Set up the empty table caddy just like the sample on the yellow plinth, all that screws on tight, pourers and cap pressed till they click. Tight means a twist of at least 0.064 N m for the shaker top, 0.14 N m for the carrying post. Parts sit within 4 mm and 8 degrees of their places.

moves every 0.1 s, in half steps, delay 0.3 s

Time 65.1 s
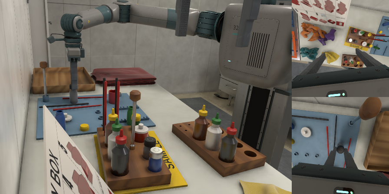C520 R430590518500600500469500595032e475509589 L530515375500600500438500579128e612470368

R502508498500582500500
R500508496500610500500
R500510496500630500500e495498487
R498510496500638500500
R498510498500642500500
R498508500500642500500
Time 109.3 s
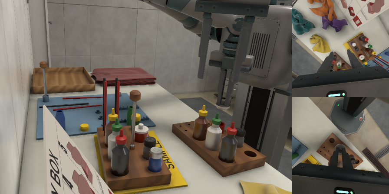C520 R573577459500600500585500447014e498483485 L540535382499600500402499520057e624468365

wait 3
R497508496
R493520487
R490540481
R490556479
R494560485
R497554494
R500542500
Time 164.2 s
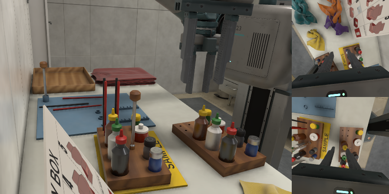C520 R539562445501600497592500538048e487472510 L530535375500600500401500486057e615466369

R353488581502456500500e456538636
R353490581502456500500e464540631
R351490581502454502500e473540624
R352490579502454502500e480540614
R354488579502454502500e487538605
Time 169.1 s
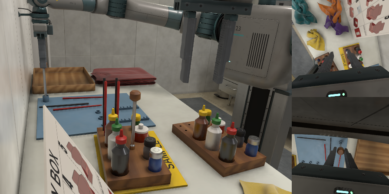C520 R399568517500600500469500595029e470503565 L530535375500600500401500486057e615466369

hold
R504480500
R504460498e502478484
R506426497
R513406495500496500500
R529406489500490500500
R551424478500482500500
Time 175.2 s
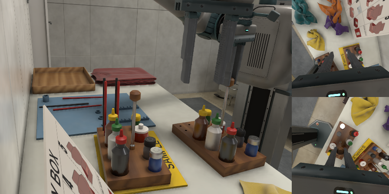C520 R568554439500600500427500432029e498477487 L530535375500600500401500486057e615466369

R500530502
R500526504
R500516502
hold
R500512502
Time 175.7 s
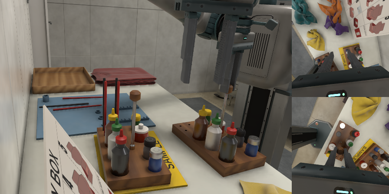C520 R567560439500600500427500432029e498481486 L530535375500600500401500486057e615466369

hold
hold
hold
R498502502500522502500
R498502502500550502500e506484503
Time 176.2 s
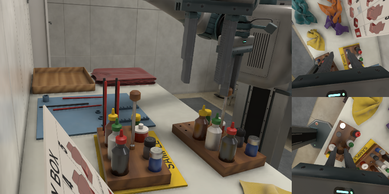C520 R568561439501600500427500432029e498482486 L530535375500600500401500486057e615466369

R498502502500588502500
R500502502500618502500e515460506
R500502502500638502500
R500502502500648502500e521450507
R500502502500652502500
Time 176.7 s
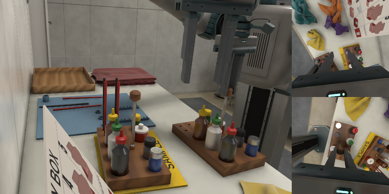C520 R568561439501600500406501465029e499478486 L530535375500600500401500486057e615466369

R500502502500652502500e527444507
R500502502500652502500
R500502502500652502500e535440508
R500502502500652502500
R500502502500652500500e545438507
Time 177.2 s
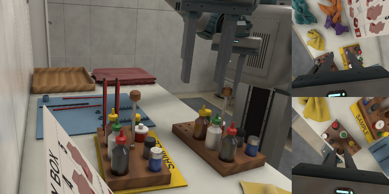C520 R568561439500600500422501563029e503468488 L530535375500600500401500486057e615466369

R500502502500652500500
R500502502502652502500e556436507
R500502502502652502500
R500502502502652502500e568436504
R500502502500652502500
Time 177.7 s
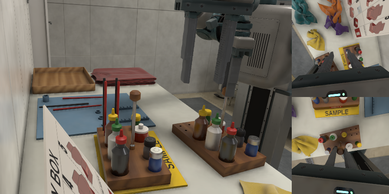C520 R568561439501600500517500599029e512455490 L530535375500600500401500486057e615466369

R500502502500652502500
R500502502500652502500e586440502
R500502502500652502500
R500502502502652502500
R500502502502652502500e605452496
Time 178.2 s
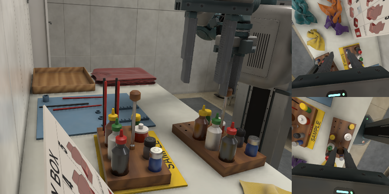C520 R568561439501600500594499533029e526442492 L530535375500600500401500486057e615466369

R500502502502652502500
R500502502500650504500
R498502502500646504500
R498502502500640504500e586482492
R498502502502622502500e552492490
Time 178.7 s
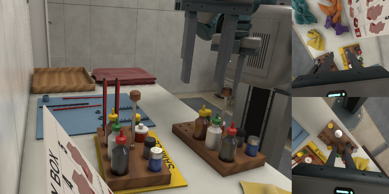C520 R568562439501600500575499434029e545432493 L530535375500600500401500486057e615466369

R498502502502602502500e523500491
R500502502502570502500e507504491
R500502502502540502500
hold
hold
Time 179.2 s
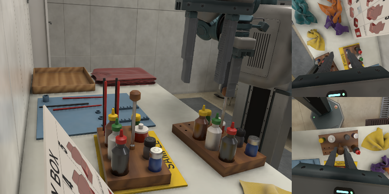C520 R567562439501600500504499400029e556429493 L530535375500600500401500486057e615466369

hold
hold
R500502502502500502514
R500502502502500502512
hold
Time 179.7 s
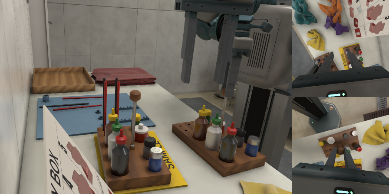C520 R567562439501600500497500400029e556429493 L530535375500600500401500486057e615466369

hold
R502498504498494500500
R502498504498472500500e454512498
R502498504500444500500e411526499
R500496502500410500500
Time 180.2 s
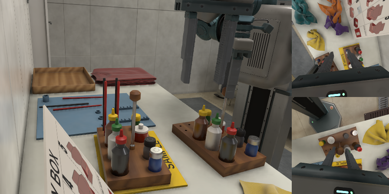C520 R567562439500600500498500400041e557429492 L530535375500600500401500486057e615466369

R498496502500382500500
R498496502500364498500
R502496502500356498500
R502498502500352500500
R500498500498352500500
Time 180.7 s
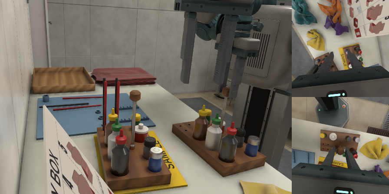C520 R567562439500600500556500417041e538435493 L530535375500600500401500486057e615466369

R500500502498352500500
R500498502500352498500
R502498502500350498500e427572489
R500498502500350500500
R502500502500350500500
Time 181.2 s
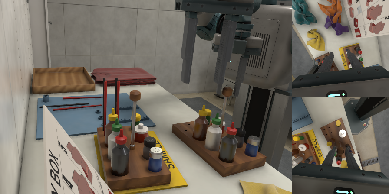C520 R568562439500600500600500507041e519448491 L530535375500600500401500486057e615466369

R502500504500350500500e447568488
R500498504500350500500
R500498504500350500500
R500498504500350498500e461564491
R502500502500350498500
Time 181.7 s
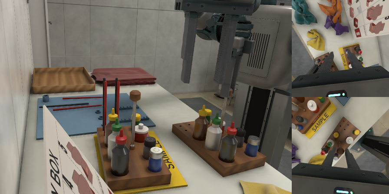C520 R568562439500600500542500591041e508461489 L530535375500600500401500486057e615466369

R500500502500350500500
R502500504500350500500e475558489
R500498504500350500500
R500498504500350500500
R500498502500350500500e481554490
